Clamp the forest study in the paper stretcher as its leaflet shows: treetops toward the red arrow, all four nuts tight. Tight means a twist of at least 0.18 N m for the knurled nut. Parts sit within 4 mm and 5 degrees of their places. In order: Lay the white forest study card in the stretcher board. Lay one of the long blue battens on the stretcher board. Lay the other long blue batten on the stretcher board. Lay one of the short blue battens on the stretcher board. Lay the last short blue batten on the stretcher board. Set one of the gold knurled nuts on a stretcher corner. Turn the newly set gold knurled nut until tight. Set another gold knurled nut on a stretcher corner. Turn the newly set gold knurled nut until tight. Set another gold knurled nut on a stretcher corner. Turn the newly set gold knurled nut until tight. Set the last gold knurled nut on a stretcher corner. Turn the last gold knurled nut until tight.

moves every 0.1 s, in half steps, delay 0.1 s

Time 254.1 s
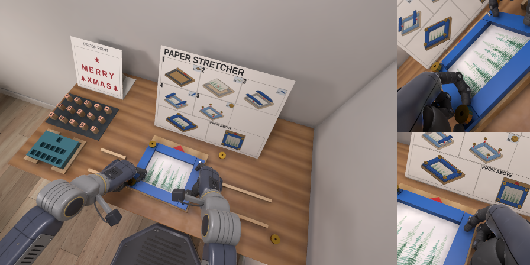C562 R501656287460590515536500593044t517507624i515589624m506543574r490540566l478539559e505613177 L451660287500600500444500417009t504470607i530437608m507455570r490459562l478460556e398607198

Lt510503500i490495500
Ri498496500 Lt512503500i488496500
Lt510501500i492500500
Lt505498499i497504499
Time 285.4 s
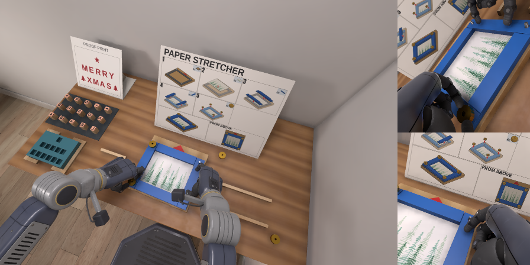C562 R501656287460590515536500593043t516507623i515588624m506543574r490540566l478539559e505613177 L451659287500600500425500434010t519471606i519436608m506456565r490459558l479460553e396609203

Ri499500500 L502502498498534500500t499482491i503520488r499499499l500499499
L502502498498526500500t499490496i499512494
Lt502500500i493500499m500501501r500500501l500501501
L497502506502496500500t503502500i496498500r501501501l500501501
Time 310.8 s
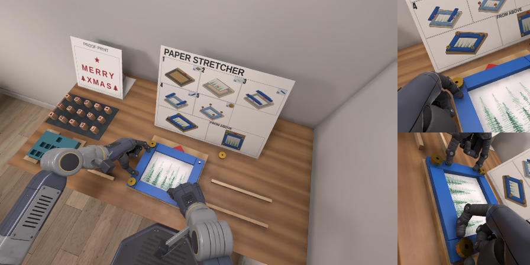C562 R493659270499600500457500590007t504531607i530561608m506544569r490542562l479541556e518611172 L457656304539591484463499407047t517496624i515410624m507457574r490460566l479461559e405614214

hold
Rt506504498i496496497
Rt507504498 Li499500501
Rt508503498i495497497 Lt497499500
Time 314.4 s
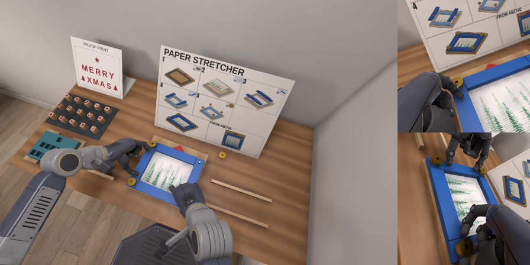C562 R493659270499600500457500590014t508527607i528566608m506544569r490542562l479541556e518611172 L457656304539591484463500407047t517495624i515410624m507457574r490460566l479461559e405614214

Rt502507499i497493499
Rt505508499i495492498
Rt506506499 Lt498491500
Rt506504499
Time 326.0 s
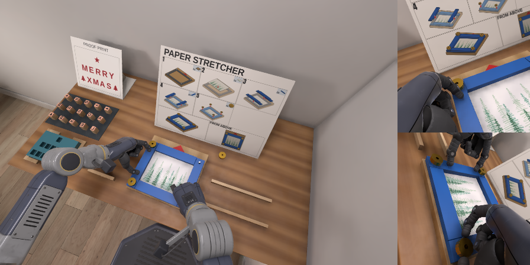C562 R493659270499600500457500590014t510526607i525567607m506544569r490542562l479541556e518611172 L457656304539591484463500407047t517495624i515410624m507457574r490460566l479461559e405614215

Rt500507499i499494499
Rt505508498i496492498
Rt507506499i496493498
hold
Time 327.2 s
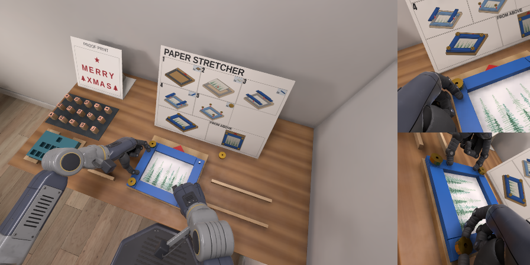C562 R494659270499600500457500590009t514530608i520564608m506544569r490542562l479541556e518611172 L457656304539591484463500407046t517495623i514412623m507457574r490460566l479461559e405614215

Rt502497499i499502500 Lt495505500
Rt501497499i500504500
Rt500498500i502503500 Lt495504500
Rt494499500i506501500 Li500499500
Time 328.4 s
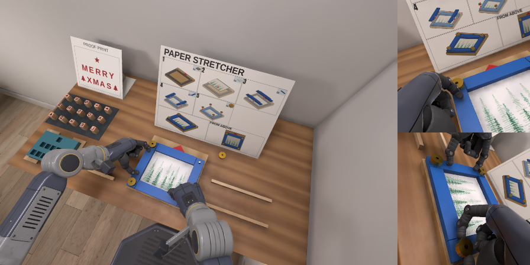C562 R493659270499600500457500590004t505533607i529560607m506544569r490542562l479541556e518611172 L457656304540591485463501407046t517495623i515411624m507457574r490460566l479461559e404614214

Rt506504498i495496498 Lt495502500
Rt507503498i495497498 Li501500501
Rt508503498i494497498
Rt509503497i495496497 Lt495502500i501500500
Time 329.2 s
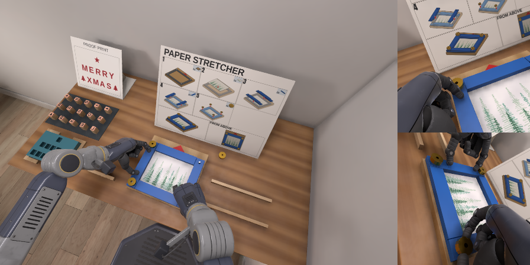C562 R494659270499600500457500590010t515530608i519565608m506544569r490542562l479541556e518611172 L457656304540591485464500407046t517494623i516410624m507457574r490460566l479461559e404614214

Rt502497499i500503499
Rt501497500i501504500 Li499501500
Rt496498500i504502500
Rt491500500i509499500
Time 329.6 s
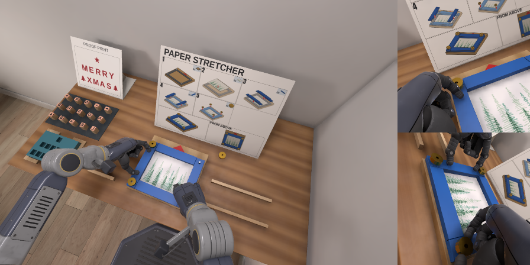C562 R494659270499600500457500590014t517527607i518567607m506544569r490542562l479541556e518611172 L457656304539591484463500407046t517494623i516410624m507457574r490460566l479461559e405614214

Rt487502500i512496500
Rt489503500i509496500
Rt495505500i504495500
Rt501507499i498493499
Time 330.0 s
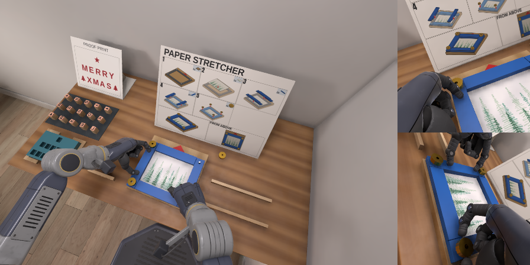C562 R493659270499600500457500590012t505528607i530565608m506544569r490542562l479541556e518611172 L457656304540591484463500407046t517494623i515410624m507457574r490460566l479461559e405614214

Rt505509498i495491498 Li499502501
Rt506506499
Lt496501501
Rt506504499i496496498
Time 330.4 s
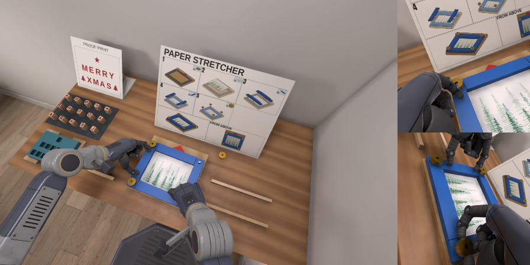C562 R493659270499600500457500590004t505533607i529560608m506544569r490542562l479541556e518611172 L457656304540591485463500407046t517495623i515410624m507457574r490460566l479461559e404614214

Rt507503498i495497497
Rt508503497i495497497 Lt495501500
Rt509503497i495496497
Rt508503497i494495497 Lt494502500
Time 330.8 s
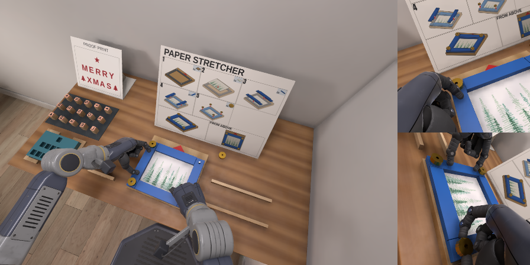C562 R494659270500600500457500590007t509532608i525562608m506544569r490542562l479541556e518611172 L457656304540591485463500407046t517494624i515411625m507457574r490460566l479461559e405614214

Rt508503497
Ri496494497 Li499501499
Rt503498499i498499499 Lt494503500
Rt501497499i499502499
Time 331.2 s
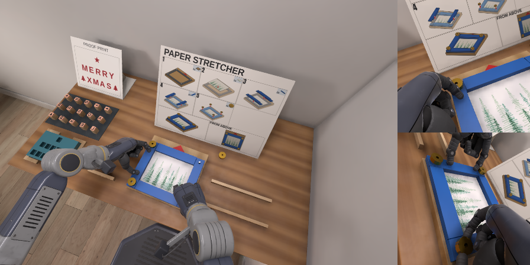C562 R494659270499600500457500590010t516530608i519565608m506544569r490542562l479541556e518611172 L457656304540590484463500407046t516494624i515411624m507457574r490460566l479461559e405614214

Rt500496500i500504500 Li500501500
Rt498498500i503503500 Lt494504500
Rt493500500i507501500
Rt488502500i511497500
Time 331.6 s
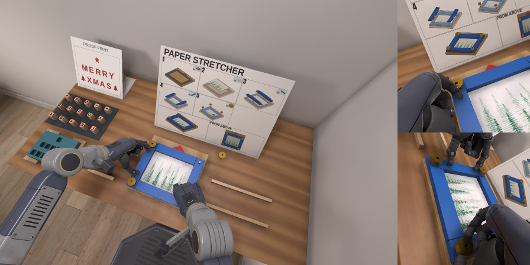C562 R493659270499600500457500590015t517526607i518568608m506544569r490542562l479541556e518611172 L457656304540590484463500407046t517494624i514411624m507457574r490460566l479461559e405614214

Rt488503500i511495500
Rt493504500i506495500 Lt494505499
Rt499506499i500494499
Rt504508498i496492498 Li501500501
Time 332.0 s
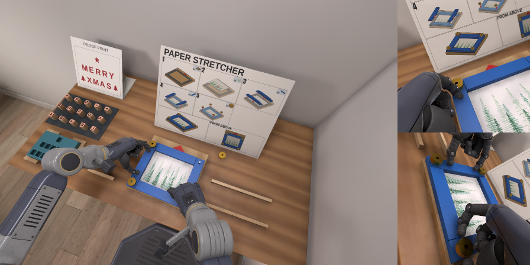C562 R493659270499600500457500590010t504529607i531564608m506544569r490542562l479541556e518611172 L457656304539590484463500407046t517495624i515412624m507457574r490460566l479461559e405614215

Rt505508498i495492498 Lt494505500i500499501
Rt506505499i497495498
Ri496496498 Li500499500
Rt507504498
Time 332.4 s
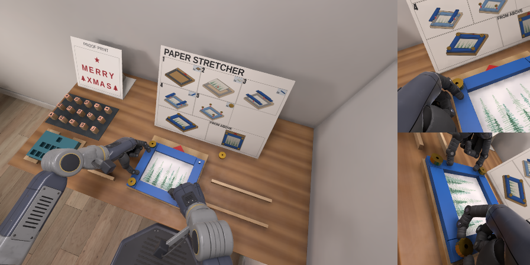C562 R494659270499600500457500590005t506532607i529560608m506544569r490542562l479541556e518611172 L457656304540590485464500407046t517495624i515412625m507457574r490460566l479461559e405614214

Rt507503498i495497498 Lt495506499i500498500
Rt508503498i494497498 Li500498500
Rt509503497i494496497
Rt509503497i495495497 Lt494506499
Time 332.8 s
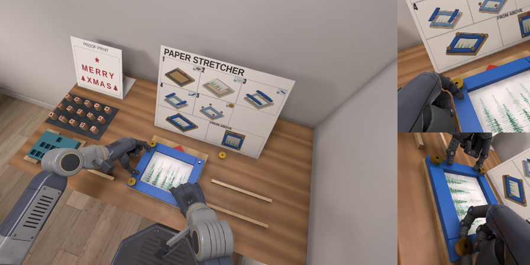C562 R494659270499600500457500590007t509532608i525563608m506544569r490542562l479541556e518611172 L457656304540591485464500407046t517495624i515412624m507457574r490460566l479461559e405614214

Ri496494497
Rt506504497
Rt502498499i498501499 Lt495505500
Rt502496499i500504499 Li500498499
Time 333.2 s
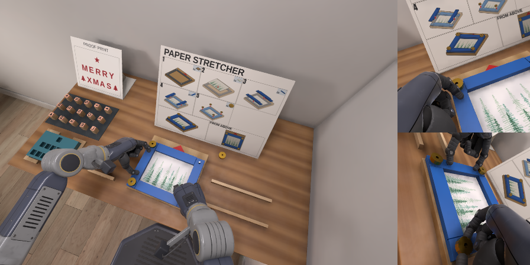C562 R494659270499600500457500590010t516529608i518565608m506544569r490542562l479541556e518611172 L457656304540591485464500407046t517495623i515411624m507457574r490460566l479461559e405614214

Rt499497499
Rt495498500i505502500 Lt495505499i500498499
Rt490501500i510498500 Lt494504499i500500501
Rt487503500i512495500 Li500501500
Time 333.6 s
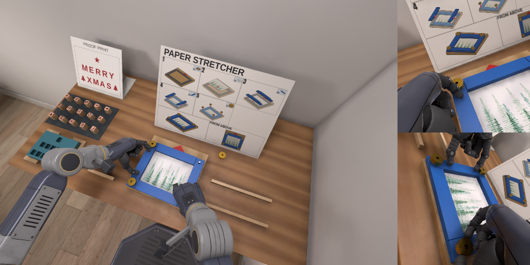C562 R493659270499600500457500590016t516526607i519568607m506544569r490542562l479541556e518611172 L457656304539590484463500407047t517495623i515410623m507457574r490460566l479461559e405614214

Rt490504500i508495500 Lt495504500i500501501
Rt496505500i502494500 Lt495503500
Rt503507499i498493499
Rt506508499i496492498
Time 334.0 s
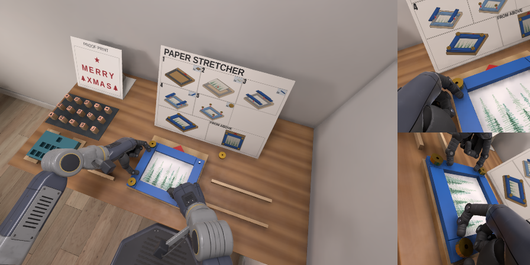C562 R493659270499600500457500590009t503529607i530563608m506544569r490542562l479541556e518611172 L457656304540591485464500407047t517495623i515410624m507457574r490460566l479461559e404614214

Rt506506499 Lt495502500
Ri496496498 Li499501500
Rt506504498
Rt507503498i495497498 Lt494502500i499502500
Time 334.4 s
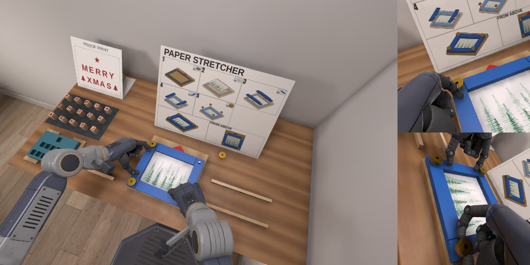C562 R494659270499600500457500590004t506533607i529560608m506544569r490542562l479541556e518611172 L457656304540591485464500407047t517495623i515410624m507457574r490460566l479461559e404614214

Rt508503498i495497498
Rt509503497i494496497 Li500502500
Rt508503497i494495497
Rt508503497i495494497
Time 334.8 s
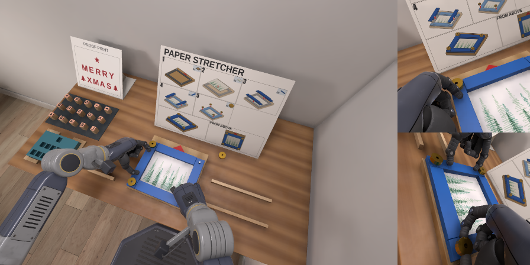C562 R494659270499600500457500590007t511532608i524564608m506544569r490542562l479541556e518611172 L457656304540591485463500407047t517495623i514410624m507457574r490460566l479461559e405614214

Lt494501500i500503500
Rt502498499i498500499
Rt501497499i499503499
Rt501496499i500504499
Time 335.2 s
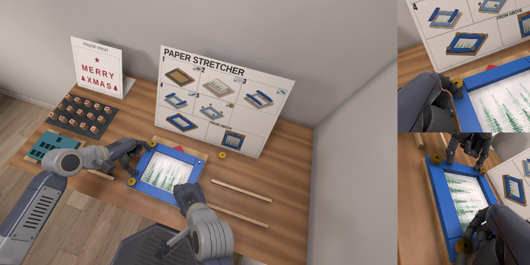C562 R494659270499600500457500590010t517529608i518565608m506544569r490542562l479541556e518611172 L457656304540591485463500407046t517495623i515410624m507457574r490460566l479461559e405614214

Rt497498500i503503500 Li500503500
Rt492500500i508500500
Rt488502500i512496500 Lt494502500
Rt488503500i510495500
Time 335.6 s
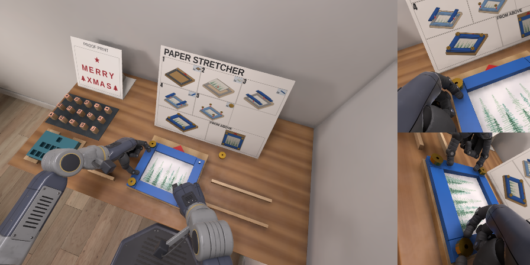C562 R493659270499600500457500590015t514526607i521568607m506544569r490542562l479541556e518611172 L457656304540590484463500407046t517495623i515411624m507457574r490460566l479461559e405614214

Rt494504500i505495500
Rt500506499i499494499
Rt505508498i496492498
Rt506507499i496493498
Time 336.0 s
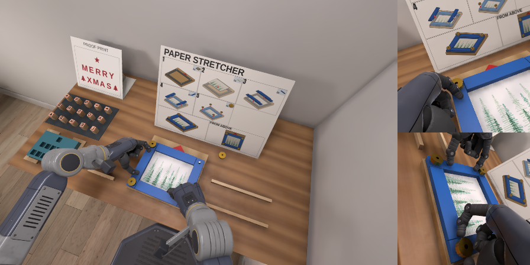C562 R493659270499600500457500590008t504530607i530562607m506544569r490542562l479541556e518611172 L457656304540590484463500407046t517495623i515411624m507457574r490460566l479461559e405614214

hold
Rt505504499i496496498
Rt506504498i495496498
Rt507503498i494497498 Li501502501
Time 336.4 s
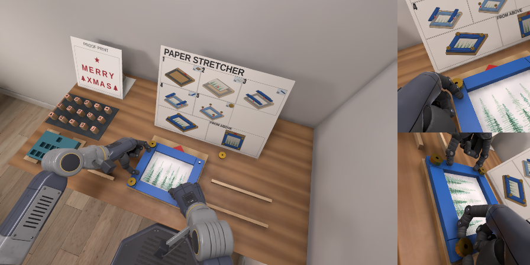C562 R494659270499600500457500590005t506532607i528560608m506544569r490542562l479541556e518611172 L457656304540590484463500407046t517495623i515411624m507457574r490460566l479461559e405614214

Rt508503498i494496498 Lt495503500
Rt509503497i495496497 Lt494503500
Rt509503497i496495497
Ri497494497 Li500501500
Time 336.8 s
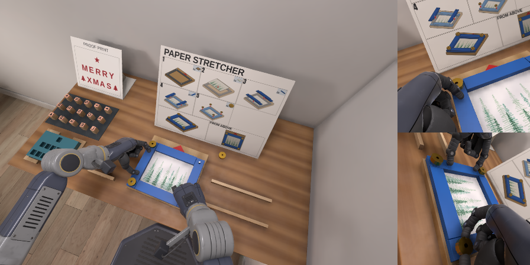C562 R494659270500600500457500590009t512531608i521564608m506544569r490542562l479541556e518611172 L457656304540591485464500407046t517495623i516411624m507457574r490460566l479461559e405614214

Rt504498499i497499499
Rt502497499i498501499 Lt494504500
Rt501496499i499504499 Li499500500
Rt500498500i502503500
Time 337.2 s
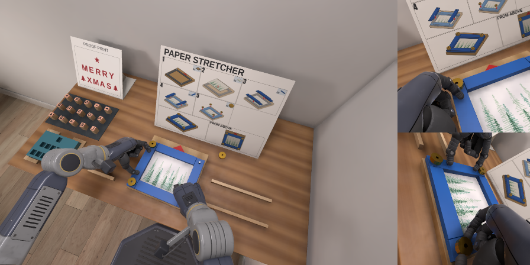C562 R494659270499600500457500590013t517527607i518566607m506544569r490542562l479541556e518611172 L457656304540590485464500407046t517495623i516412624m507457574r490460566l479461559e405614214

Rt494499500i506501500
Rt489501500i510498500
Rt487503500i511495500
Rt491504500i507495500 Lt494505500
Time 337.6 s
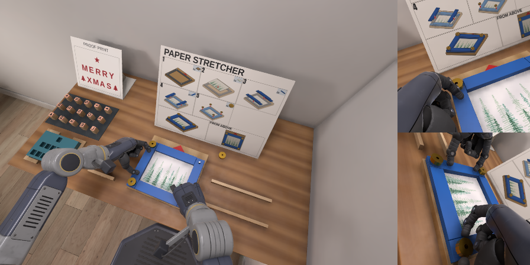C562 R493659270499600500457500590015t509526607i526567607m506544569r490542562l479541556e518611172 L457656304540590484463500407046t517495624i515412624m507457574r490460566l479461559e405614214

Rt498506500i502494500 Li499499500
Rt503508499i497493499
Rt506509498i496492498
Rt506505499 Lt494506499
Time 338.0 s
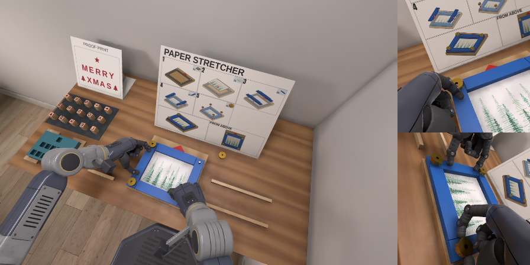C562 R494659270499600500457500590005t505533607i529560608m506544569r490542562l479541556e518611172 L457656304540590484463500407046t517495624i515412624m507457574r490460566l479461559e405614214

Ri496496498 Li499499499
Rt506503498
Rt507503498i494497497 Lt494506499i499498499
Rt508503497i494496497
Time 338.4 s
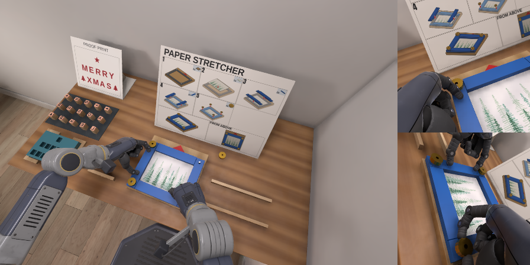C562 R494659270499600500457500590005t507532607i527561608m506544569r490542562l479541556e518611172 L457656304540590484463500407046t517495624i515411624m507457574r490460566l479461559e405614214

Rt509503497i494496497
Rt508503497i495495497 Lt495506500
Rt507503497i496494497 Li500499501
Rt506504497 Lt495505500
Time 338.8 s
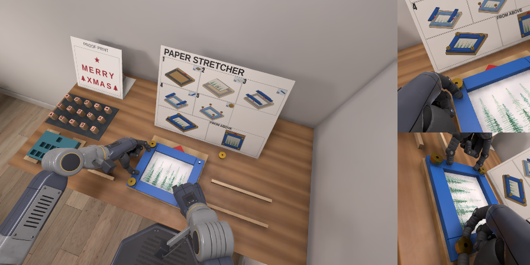C562 R494659270499600500457500590009t514531608i520565608m506544569r490542562l479541556e518611172 L457656304539591484463500407047t517495623i514410623m507457574r490460566l479461559e405614215

Rt502498499i498500499 Li501500501
Rt501497499i499503499 Lt494505499
Rt500497500i500504500 Lt494505499
R498500500t496498500i504502500
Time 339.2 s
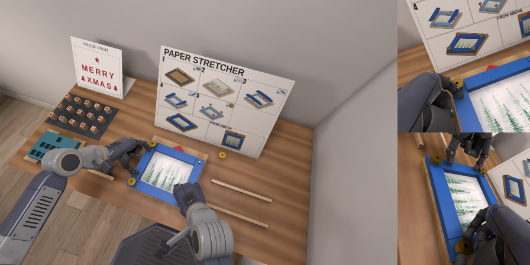C562 R494659270499600500457500590013t517527607i517566607m506544569r490542562l479541556e518611172 L457656304540591485464500407047t517496623i515410624m507457574r490460566l479461559e405614214

Rt491500500i509500500
Rt487502500i512496500
Rt489503500i510496500 Lt494504500
Rt495505500i504494500
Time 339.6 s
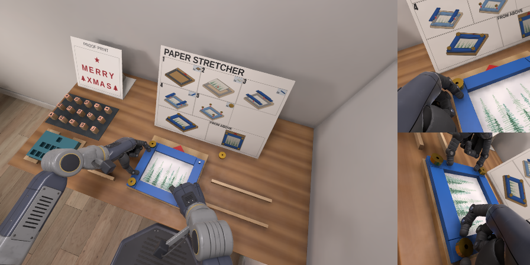C562 R493659270499600500457500590013t506527607i528566608m506544569r490542562l479541556e518611172 L457656304540591485464500407047t517496623i515410624m507457574r490460566l479461559e404614214

Rt502507499i499493499 Li500500499
Rt505509498i495492498 Lt493503499
Rt506506499i496494498
Ri496495498
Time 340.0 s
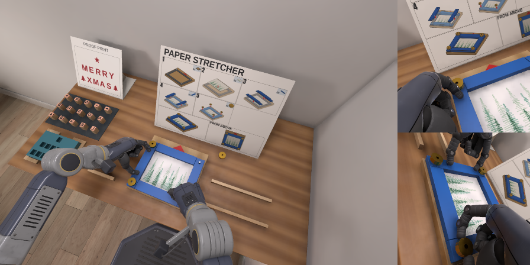C562 R494659270499600500457500590004t505533607i529560607m506544569r490542562l479541556e518611172 L457656304540590484463500407047t517495623i515410623m507457574r490460566l479461559e405614214

Rt506504499i496496498 Lt494503500i500501501
Rt506503498i495496498
Rt508503498i495497498
Rt509503497i495496497 Lt495502500
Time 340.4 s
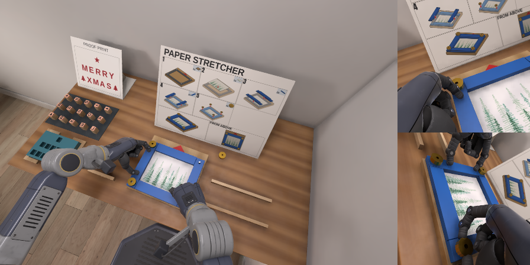C562 R494659270499600500457500590006t507532608i526561608m506544569r490542562l479541556e518611172 L457656304540591485464500407047t517495623i515410624m507457574r490460566l479461559e405614214

Rt509503497i495496497
Rt508503497i495494497
Ri496494497 Lt494502500
Rt503498499i497499499 Li500501500
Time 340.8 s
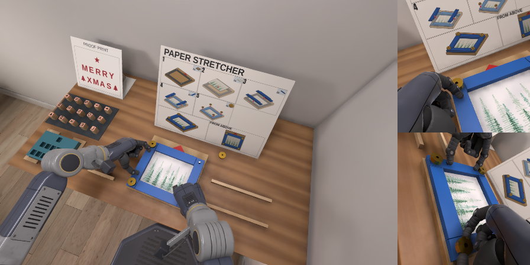C562 R494659270499600500457500590010t515530608i519565608m506544569r490542562l479541556e518611172 L457656304540591485464500407047t517495623i515410624m507457574r490460566l479461559e405614214

Rt502497499i499502499
Rt501497499i500504499 Li500502500
Rt499498499i503503500
Rt493500500i507501500
